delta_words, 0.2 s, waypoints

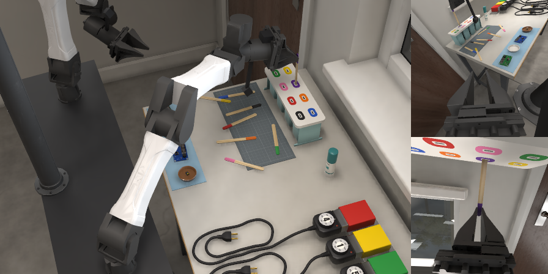R 190 990 1151, 94 16 29, -30 1 95, 9. L -239 1043 1277, 81 41 -42, -52 18 -83, 27. Camera 1171, -4 75 66, 100 5 0

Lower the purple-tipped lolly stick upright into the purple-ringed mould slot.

R down 2 close 5 L right 0
